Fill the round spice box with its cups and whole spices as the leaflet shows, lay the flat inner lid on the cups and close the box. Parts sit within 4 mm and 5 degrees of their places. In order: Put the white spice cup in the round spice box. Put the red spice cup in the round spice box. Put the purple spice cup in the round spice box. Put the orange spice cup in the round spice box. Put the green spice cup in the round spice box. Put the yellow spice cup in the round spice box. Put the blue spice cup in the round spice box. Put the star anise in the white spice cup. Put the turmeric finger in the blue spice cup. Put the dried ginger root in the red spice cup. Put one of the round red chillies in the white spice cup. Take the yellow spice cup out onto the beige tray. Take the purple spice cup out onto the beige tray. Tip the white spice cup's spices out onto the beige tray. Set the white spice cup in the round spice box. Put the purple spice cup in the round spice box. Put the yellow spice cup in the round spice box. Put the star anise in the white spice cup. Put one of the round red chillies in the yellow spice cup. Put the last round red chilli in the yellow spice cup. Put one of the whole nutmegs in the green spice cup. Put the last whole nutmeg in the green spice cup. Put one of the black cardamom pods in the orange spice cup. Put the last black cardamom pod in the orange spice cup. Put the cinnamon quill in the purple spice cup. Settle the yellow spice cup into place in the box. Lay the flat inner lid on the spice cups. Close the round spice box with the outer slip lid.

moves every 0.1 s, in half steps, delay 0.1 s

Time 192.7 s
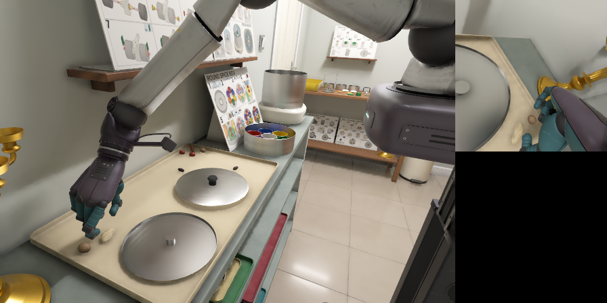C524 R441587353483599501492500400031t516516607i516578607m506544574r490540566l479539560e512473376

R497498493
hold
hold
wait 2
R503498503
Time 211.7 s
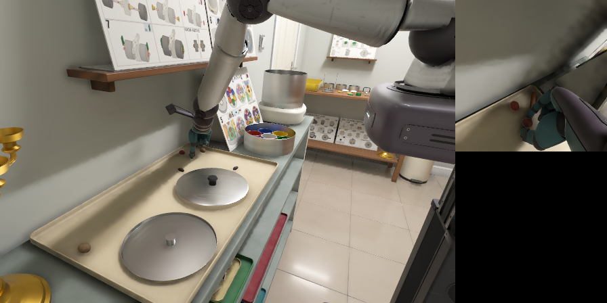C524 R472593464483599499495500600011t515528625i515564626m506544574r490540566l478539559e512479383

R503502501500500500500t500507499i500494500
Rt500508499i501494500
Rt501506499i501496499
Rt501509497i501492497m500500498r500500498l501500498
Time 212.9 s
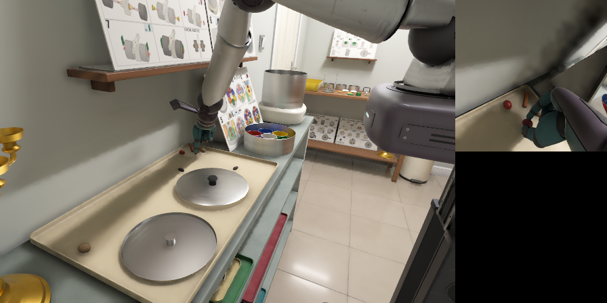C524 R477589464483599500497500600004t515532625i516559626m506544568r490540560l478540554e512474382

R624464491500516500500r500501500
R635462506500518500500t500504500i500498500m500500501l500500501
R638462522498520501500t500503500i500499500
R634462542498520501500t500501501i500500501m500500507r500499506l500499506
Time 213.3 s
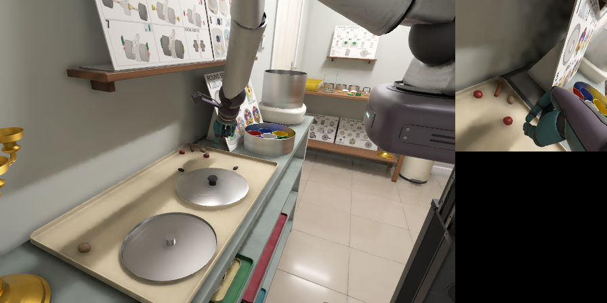C524 R497583463483598502506499600000t515538623i517553624m507544567r490541560l478540554e515465380

R627462560500520500500t500502501i500499501
R619464575500518500500t500502501r500499505l501499504
R609466584500518500500t500504500i500497500
R579478565500514500500t500504499i500496499
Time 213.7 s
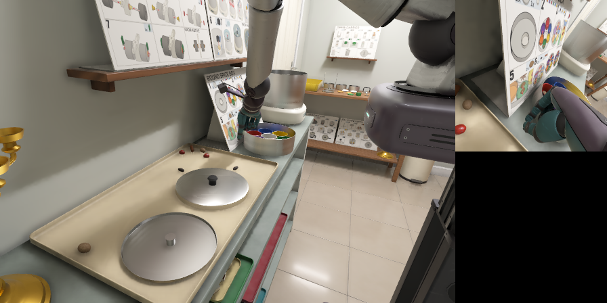C524 R517577472483598503517500599000t515540625i516553626m507544574r490540566l479539560e519456390

R545488536t501508497i502492497m500500498r500501498l500500498
Rt501505498i501495498m500500497r500500497
Rm500500497r500500497l500500497
Rm500500497r500500497
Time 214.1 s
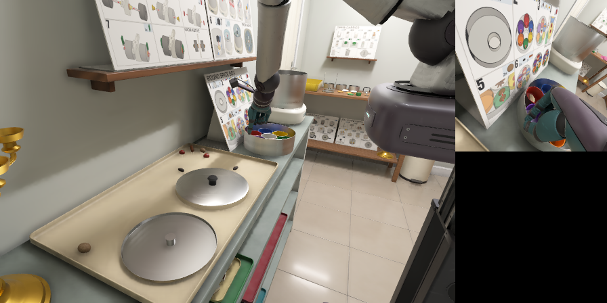C524 R524575479483598504521500598000t515541624i517552625m507544572r490540564l479539558e523452399

R494500496t500504499i500496499
R470502483498500496500t500497500i500503500m500499500r500501500
R438506467498500492500t500488500i499512500m500499503r500500502l500500502
R406510449498500486500t500484500i499516500m500500505
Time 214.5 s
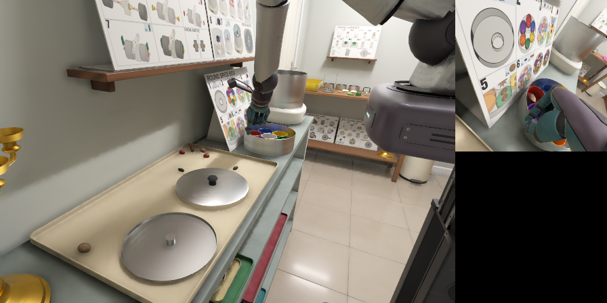C524 R522575477484599504521500598000t515540624i517553625m507544570r490541562l479539556e523453398

R383514437497500484500m500500502r500500502
R371514432496502482500i499507500m500500502r500500502l500500502
R373514435496502482500r500500502
R389514446497502484500
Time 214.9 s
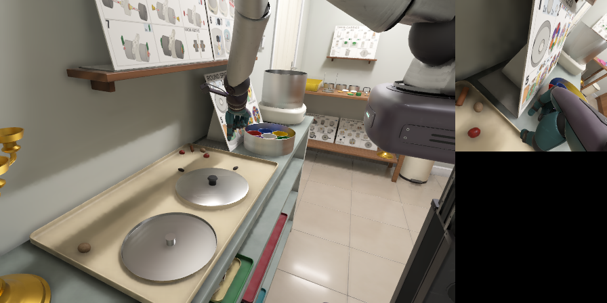C524 R504577468493600502522500598016t515525624i515568625m507543574r490540565l478539559e516461381

R414512458497500488500
R449508475
R478502490498500496500
hold
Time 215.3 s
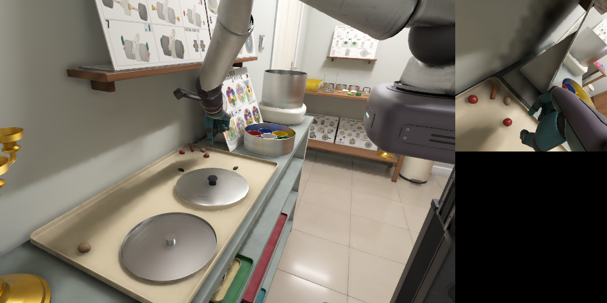C524 R490579461500600500522500597016t515525624i515568625m507543574r490540566l478539560e513470372

hold
hold
R495522504501490502500
R488542508501480502500
R483558510500468500500
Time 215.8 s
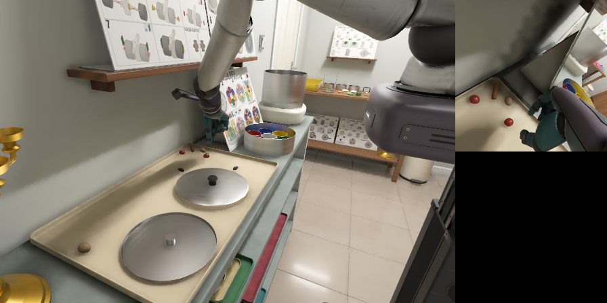C524 R489580461500600500522500598016t515525624i515568625m507543574r490540566l478539560e513471372

R481554511500462500500
R484544508500466500500
R488534503501474502500
R493530499
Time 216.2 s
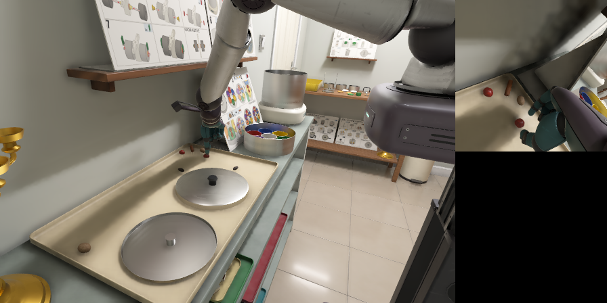C524 R486589463500600500503500600016t515525624i515568625m507543574r490540566l478539560e512475377

R497528499
R500520500
hold
hold
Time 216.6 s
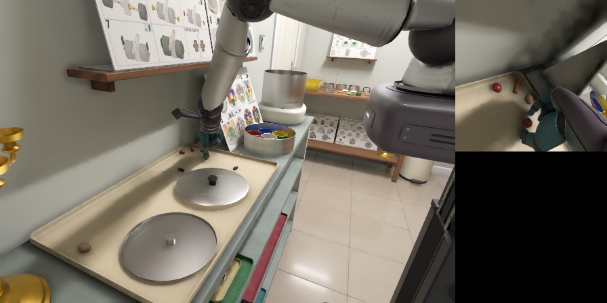C524 R485594463500600500497500600016t515525624i515568625m507543574r490540566l478539560e511478378

hold
Rt500505500i500496500
hold
Ri500495500
Rt500505500i500495500
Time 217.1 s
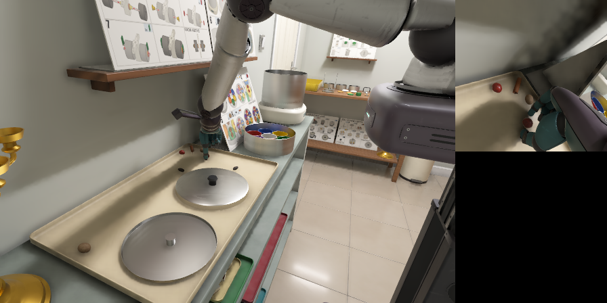C524 R485593463500600500497500600014t515526624i515566625m507543574r490540566l478539560e511478378

Rt500505500i500495500
Rt501505500i501495500
R504504500t501506500i501494500
Rt501506500i501494500
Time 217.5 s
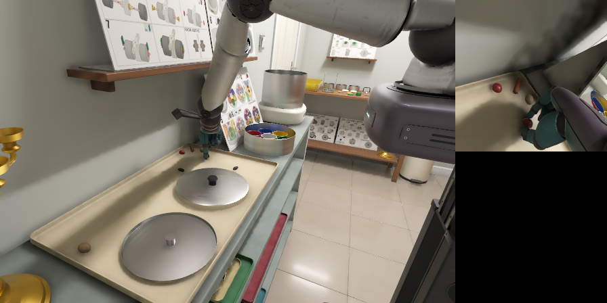C524 R485593463500600500497500600008t515530625i515562626m507543574r490540566l478539560e511478378

Rt500503499i500498499
Rt501507498i501494498m500500499r500500499l501500499
Rt501509497i501492497m500500497r500500497l501500497
hold
R504498500m500500497r500500497
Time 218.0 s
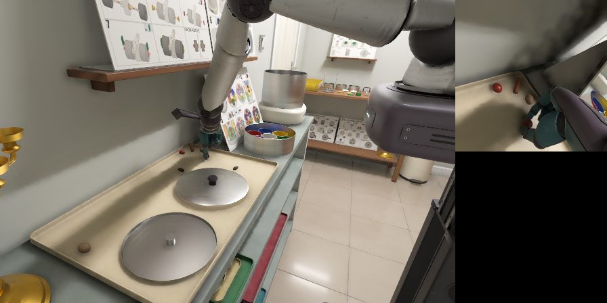C524 R485593463500600500497500600005t515531625i516559626m507543573r490540564l479539559e511478378

R506488499m500500497r500500497l500500498
R513476500
R523464502500502500500t501507498i501493498m500500497r500500497l500501498
R546456503500506500500t501505499i501495499m500500497r499501498l500501498
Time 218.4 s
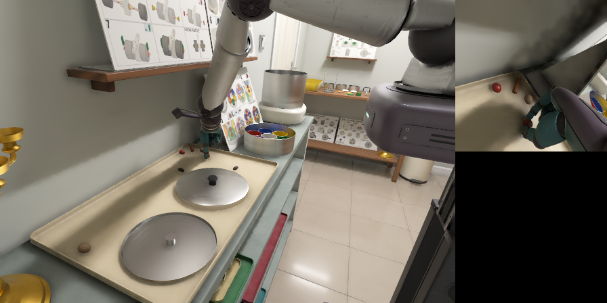C524 R485592463500600500497500600004t515532624i516559625m507544570r490540561l479539556e512477378

R572454504500510500500t500505499r499501499
R599450509500514500500m500500499
R619450520498518501500r500500501l500500501
R627450536498520501500
